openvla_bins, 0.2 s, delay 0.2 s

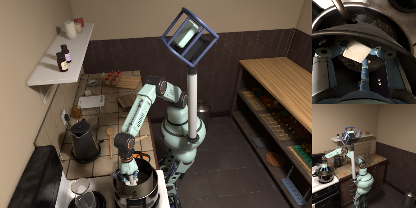R -129 396 1163, 6 89 46, -31 -42 85, 44, tips 0 -50 148, 15 13 147, -15 13 147. Base. Camera 2034, -2 -82 -57

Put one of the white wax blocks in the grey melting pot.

128 128 128 128 128 128 108 128 124 127 132 126 128 128 128 128 128 128 128
